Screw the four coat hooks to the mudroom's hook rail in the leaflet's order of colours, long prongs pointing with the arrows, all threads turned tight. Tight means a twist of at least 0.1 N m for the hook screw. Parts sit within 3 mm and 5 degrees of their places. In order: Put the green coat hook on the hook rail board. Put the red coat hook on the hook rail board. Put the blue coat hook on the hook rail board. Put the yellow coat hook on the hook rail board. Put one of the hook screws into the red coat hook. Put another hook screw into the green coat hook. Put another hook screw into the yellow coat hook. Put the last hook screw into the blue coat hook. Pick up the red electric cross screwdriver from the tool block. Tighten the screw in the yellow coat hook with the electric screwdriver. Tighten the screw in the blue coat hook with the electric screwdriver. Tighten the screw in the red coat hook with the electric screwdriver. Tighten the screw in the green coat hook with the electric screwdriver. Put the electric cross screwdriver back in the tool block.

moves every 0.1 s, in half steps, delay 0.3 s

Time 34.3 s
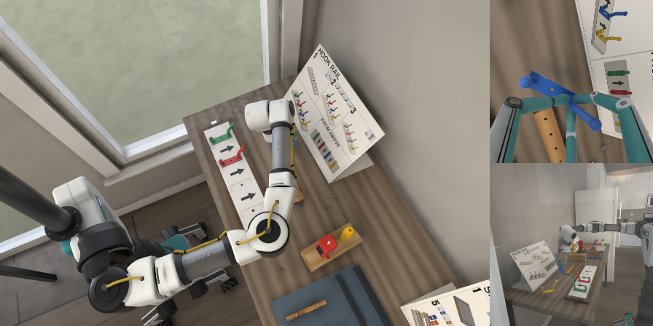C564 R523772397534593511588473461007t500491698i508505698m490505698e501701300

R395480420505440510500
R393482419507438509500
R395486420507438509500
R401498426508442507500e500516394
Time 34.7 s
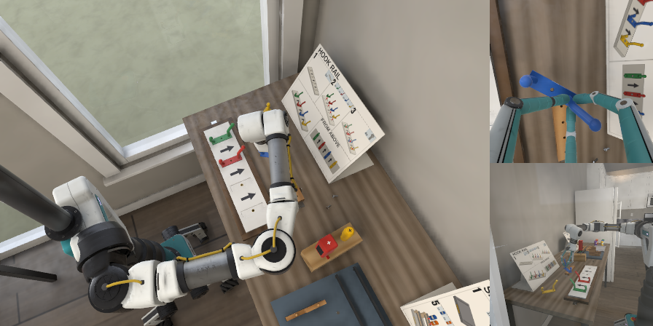C564 R511770389527594519596476482007t500491698i508505698m490505698e504701287

R421520442509454505500
R442542460508468503500
R468548478504482501500i485493494m517492493
R484540492
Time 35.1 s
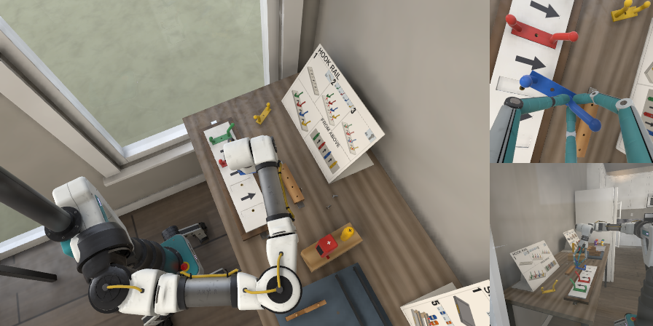C564 R492768375514594531596480517007t500491698i508505698m490505698e505703267

R492522497499496502500
R496510501
hold
hold
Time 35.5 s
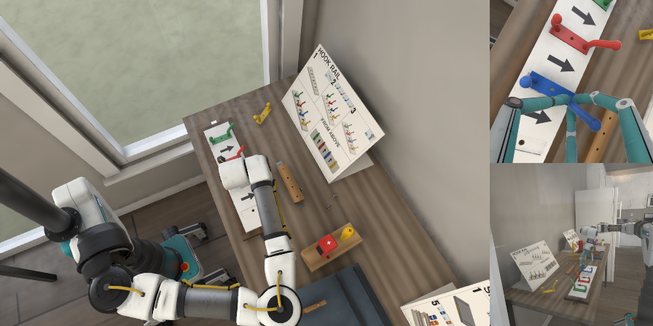C564 R485776370508593536593480531007t500491698i508505698m490505698e505708259

hold
R499504502498496499500
R499512504496494501500
R499516504496494501500
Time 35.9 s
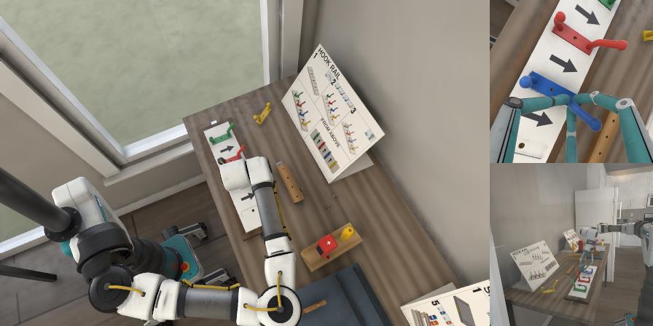C564 R485777370507593536593481532007t500491698i508505698m490505698e504709259

R497512503
R497506501
R496504501
hold
